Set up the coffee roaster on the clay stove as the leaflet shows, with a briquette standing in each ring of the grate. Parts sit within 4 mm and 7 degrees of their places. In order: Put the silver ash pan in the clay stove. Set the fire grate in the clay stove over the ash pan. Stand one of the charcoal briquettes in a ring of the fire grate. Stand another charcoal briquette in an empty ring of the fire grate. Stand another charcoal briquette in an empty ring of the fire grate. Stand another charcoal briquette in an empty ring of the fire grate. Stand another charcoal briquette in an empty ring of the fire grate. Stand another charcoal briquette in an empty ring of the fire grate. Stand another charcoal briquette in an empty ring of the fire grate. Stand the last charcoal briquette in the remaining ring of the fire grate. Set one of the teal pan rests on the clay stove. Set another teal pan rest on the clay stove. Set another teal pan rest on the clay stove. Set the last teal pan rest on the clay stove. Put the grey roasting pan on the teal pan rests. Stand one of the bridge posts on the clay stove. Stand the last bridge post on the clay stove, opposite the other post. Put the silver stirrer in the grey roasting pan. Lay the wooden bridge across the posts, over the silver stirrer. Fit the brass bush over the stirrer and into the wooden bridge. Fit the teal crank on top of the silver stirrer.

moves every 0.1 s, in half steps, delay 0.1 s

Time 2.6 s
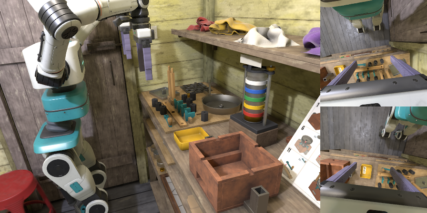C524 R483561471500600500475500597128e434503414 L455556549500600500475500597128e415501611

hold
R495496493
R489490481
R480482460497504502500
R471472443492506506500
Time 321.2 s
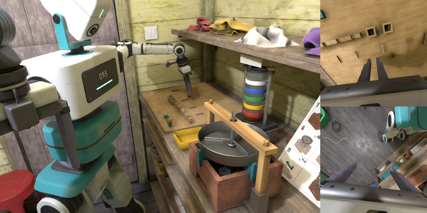C524 R443569329500600500561500579128e373527317 L538622576520598504483499599020e449551574

L500500500500500500531
L497500509
L492502524
L491506547499496498500
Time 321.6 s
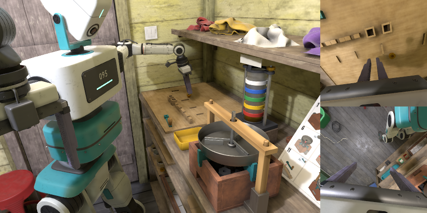C524 R443569329500600500561500579128e373527317 L537622579520598504483500599036e449551574

L493508568497492495500
L500508578498492497500
L510510578502494499500
L515512560502496503500
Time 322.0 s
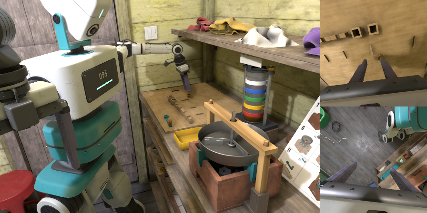C524 R443569329500600500561500579128e373527317 L537624594522597504478501598051e450551574

L511514538
L506512520501498502500
L502508511
L502504503
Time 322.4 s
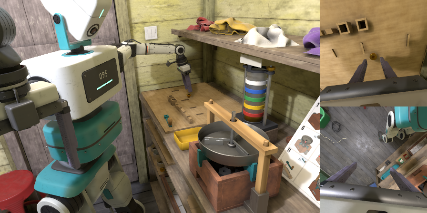C524 R443569329500600500561500579128e373527317 L539626600520598504476501597051e454551573

hold
L500502500
hold
hold
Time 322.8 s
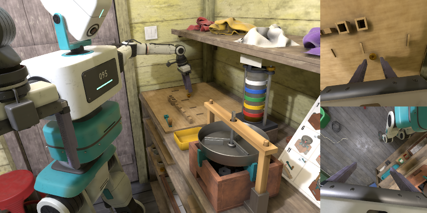C524 R443569329500600500561500579128e373527317 L539627600520598505476500597051e455551573

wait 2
L501512497
L499526496
L501532497
L502530499503500501500
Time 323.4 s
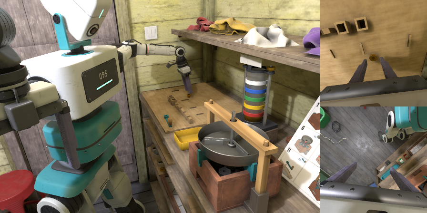C524 R443569329500600500561500579128e373527317 L539631599520598505476500597051e456551573

L502522499
L500514500500500500500
L500508500
L500506500
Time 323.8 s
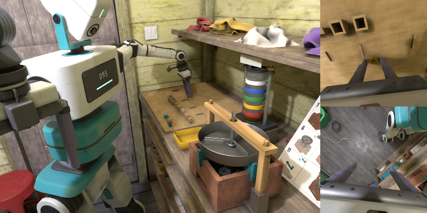C524 R443569329500600500561500579128e373527317 L539635600520598505476500597051e457551573

hold
hold
L500498500500500500469
hold
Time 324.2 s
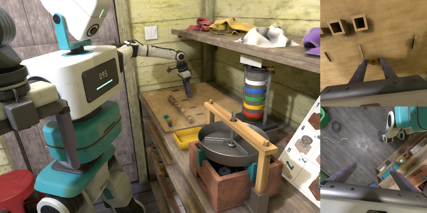C524 R443569329500600500561500579128e373527317 L539635599520598505476500597051e457551573

L500500500
hold
hold
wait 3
L500486500
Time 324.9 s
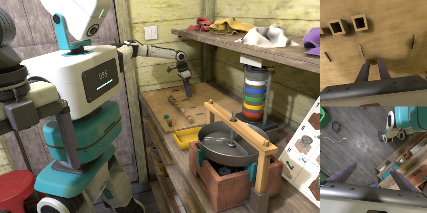C524 R443569329500600500561500579128e373527317 L539635599520598505476500597029e457551573

L499474498
L499470484500502500500e488502503
L500470464500504500500e483504504
L502470436500506500500e479502502
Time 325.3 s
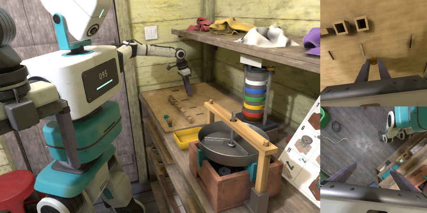C524 R443569329500600500561500579128e373527317 L539631598520598505477500597029e455551573

L501470417500508500500
L501468402497510499500
L501468398497510499500
L503468394497512499500
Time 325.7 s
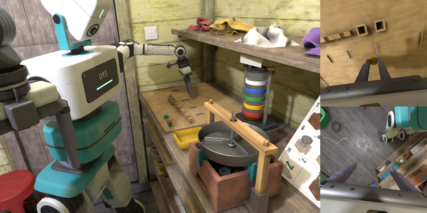C524 R443569329500600500561500579128e373527317 L539623578521598504483500599029e450550573

L503468394498514501500
L506468395498514501500e520504501
L506466395497516499500e525508498
L507464396497516499500
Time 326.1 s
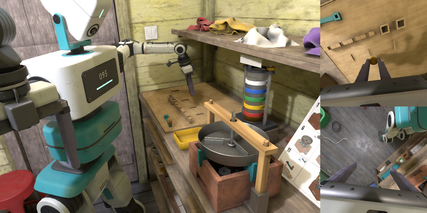C524 R443569329500600500561500579128e373527317 L540616555522598501493500600029e454551573

L507462396497516499500
L507462396498518501500
L507462396500518500500
L508460398499518498500
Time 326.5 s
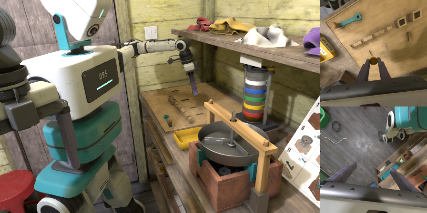C524 R443569329500600500561500579128e373527317 L541609536522598498504501600029e461551572

L508458398497520499500
L509456400498520501500
L511456398500520500500
L512456400499522498500
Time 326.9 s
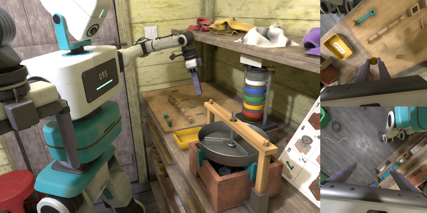C524 R443569329500600500561500579128e373527317 L544599511521598495520501598029e481550566

L510454401499522498500e573480455
L510454401500522500500
L512452400500522500500
L512454400499522498500
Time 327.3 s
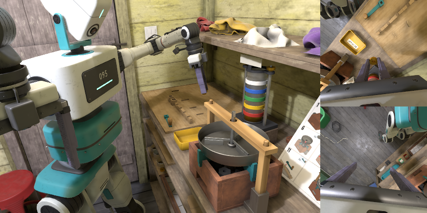C524 R443569329500600500561500579128e373527317 L546590491521597492534500594029e493546558

L512454400499522498500
L512456400500522500500
L511458398499522498500
L511460398499520498500e546468418
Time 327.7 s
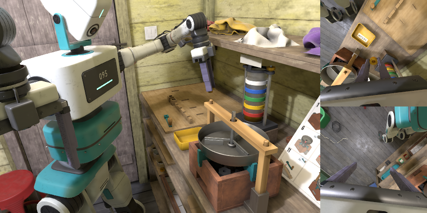C524 R443569329500600500561500579128e373527317 L548580469519597489550500587029e508541542

L509462397500518500500e539466415
L508466395500518500500
L508472395499516498500
L506476395499514498500
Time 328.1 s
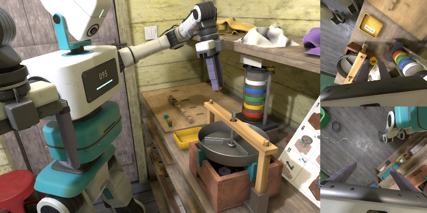C524 R443569329500600500561500579128e373527317 L550571444517598486563500578029e519533517

L504480393500512500500
L503486391500510500500
L501494395500508500500e500480403
L500500408
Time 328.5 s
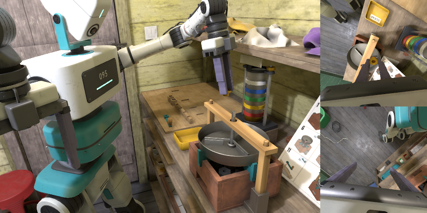C524 R443569329500600500561500579128e373527317 L551568420515598486569500572029e521529494

L499504423499502498500
L500508447
L501508466
L500506483
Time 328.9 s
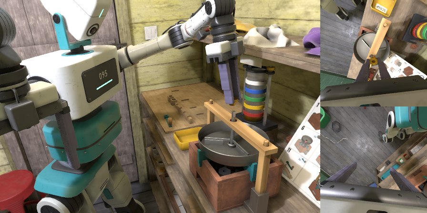C524 R443569329500600500561500579128e373527317 L551569406515598485571500571029e520528482

L500506493
L501504497
hold
hold
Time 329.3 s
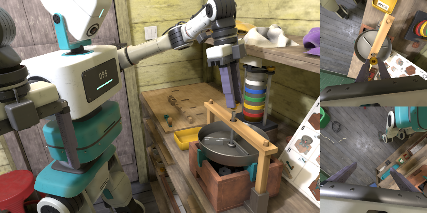C524 R443569329500600500561500579128e373527317 L551570404515598485571500571029e520529482

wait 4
L501500502
L501502502
L501506502
L499508503
L499508503
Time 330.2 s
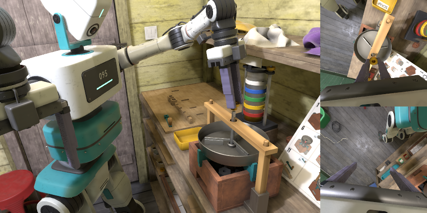C524 R443569329500600500561500579128e373527317 L551571404515598485570500571029e520529482

L501508502501500502500
L500508500
L499510498
L500510500
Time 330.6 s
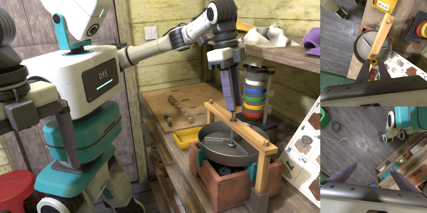C524 R443569329500600500561500579128e373527317 L551572404514598486571500571029e520530482

L500508500
L500508500
L500508500
L500508500
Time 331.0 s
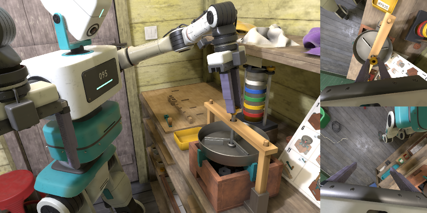C524 R443569329500600500561500579128e373527317 L551574404514598486570500571029e520531483

L500508500
L500508500
L500508500
L500508500
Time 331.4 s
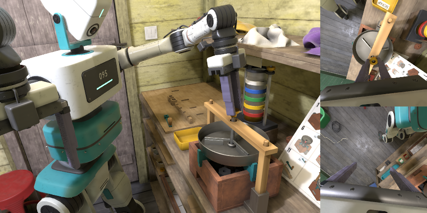C524 R443569329500600500561500579128e373527317 L551576404514598485570500571029e521532483

L499508498
L501508497
L501508497
L500508500
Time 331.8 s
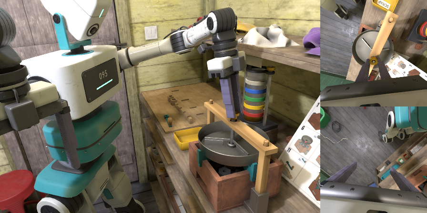C524 R443569329500600500561500579128e373527317 L551578404514598486570500571029e521533483

L500508500
L500508500
L500508500
L500506500
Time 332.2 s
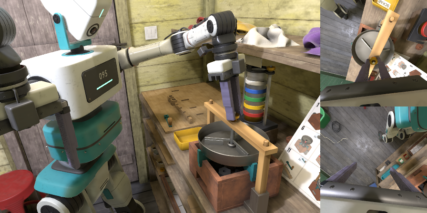C524 R443569329500600500561500579128e373527317 L551580404515598485571500571029e521534483

hold
hold
L500500500500500500500
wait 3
L500500500500500500510
L500500500500500500508
hold
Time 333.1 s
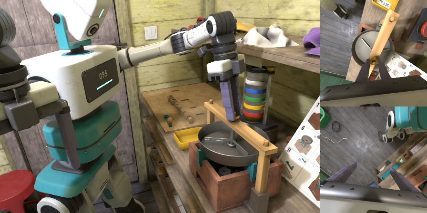C524 R443569329500600500561500579128e373527317 L551580404515598485571500571029e521534483

hold
L500498500
L500490500501500502500
L500484500504500502500
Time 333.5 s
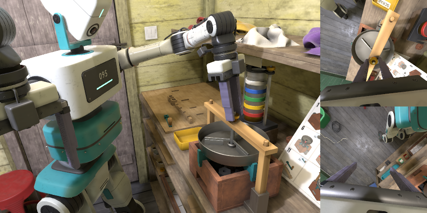C524 R443569329500600500561500579128e373527317 L551579404515598485571500571037e521534483

L498488501509500506500
L498494501512500511500
L499496503516500516500
L498496501516500516500
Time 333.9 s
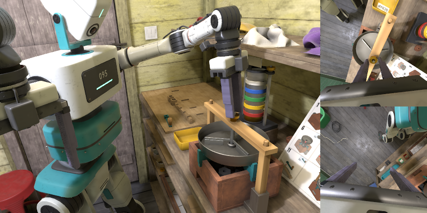C524 R443569329500600500561500579128e373527317 L551577404508599492570500571037e519532475

L498496501512500511500
L498496501507500507500
hold
hold
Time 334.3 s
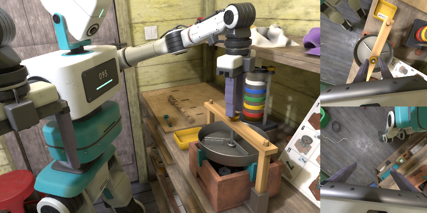C524 R443569329500600500561500579128e373527317 L551576404500600500571500571037e516531468

L500500500500500500481
hold
hold
hold
hold
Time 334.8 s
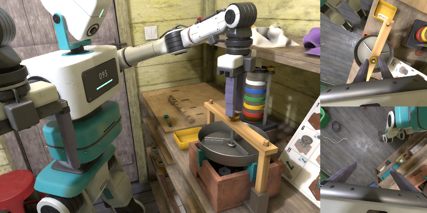C524 R443569329500600500561500579128e373527317 L550576404500600500571500571031e516531467

hold
hold
L500506500
L500514500
L500520500
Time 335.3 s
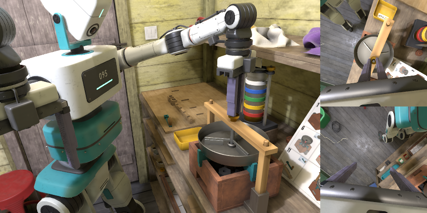C524 R443569329500600500561500579128e373527317 L550577404500600500571500571018e516531467

L500520500
L501526502
L501532502
L501538502
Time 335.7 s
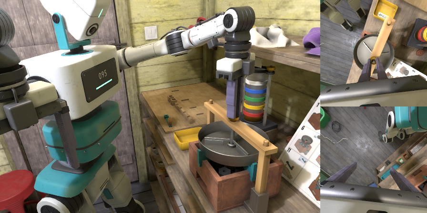C524 R443569329500600500561500579128e373527317 L550579404501600499571500571018e517532469

L501544502
L503546501
L503548501
L503550501
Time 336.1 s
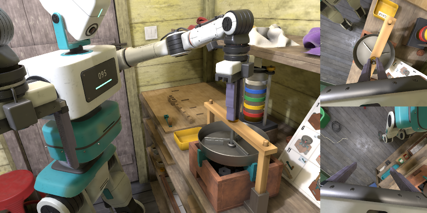C524 R442569329500600500561500579128e373527317 L550580404501600499571500571018e517533469

hold
hold
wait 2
L501524502501500502500
L501502502500500500500
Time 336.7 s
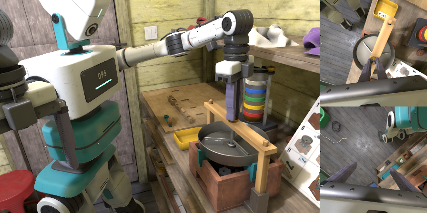C524 R442569329500600500561500579128e373527317 L550580404501600500571499571018e517533469

L501484502
L498468501500500500524
L495458503e491470497
L496462512
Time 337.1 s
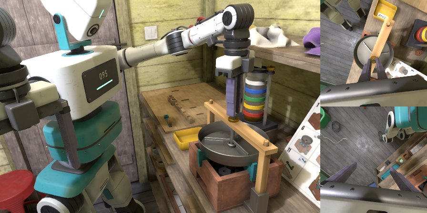C524 R443569329500600500561500579128e373527317 L550575405501600500571500571018e516530469

L492472534500502500500
L486482558499506498500e517480575
L479490580497508499500e516472608
L472498597498508501500e512482620
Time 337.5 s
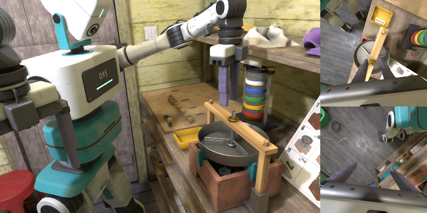C524 R443569329500600500561500579128e373527317 L547570416502600499573499568042e519525484

L469504604497510502500e508502623
L471508602497512502500e502516620
L469514601496512501500e495522613
L469518601497514499500e485524609
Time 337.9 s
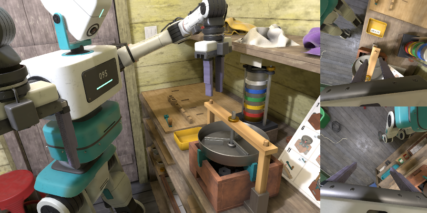C524 R443569329500600500561500579128e373527317 L540572439503600495578501562042e519527511

L469522601497516499500e477528608
L468528599496518501500e468534606
L467534597496518501500e458540606
L467538593494520499500e448538601
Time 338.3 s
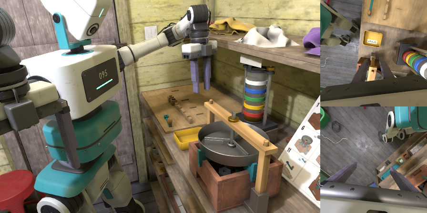C524 R443569329500600500561500579128e373527317 L534577457503600492585502553042e514532529

L467544590494520499500
L465550587494520499500
L464554585494520499500
L463556581494518499500
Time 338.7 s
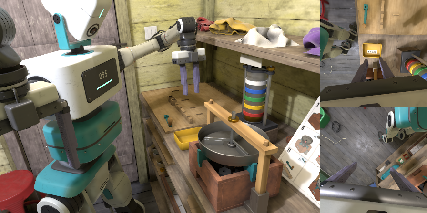C524 R443569329500600500561500579128e373528317 L527587477503599486592503539042e501541551

L462558579496518498500
L459560579496516498500
L459560579496514498500
L459560579496514498500
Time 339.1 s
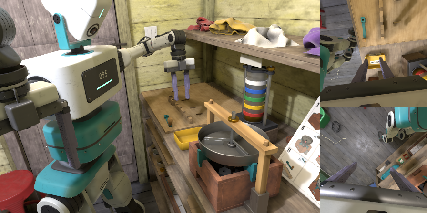C524 R443569329500600500561500579128e373528317 L517601496503598481597502526042e472550569

L458558580498512497500
L456556581499508498500
L456554581499506498500
L458552580501506497500
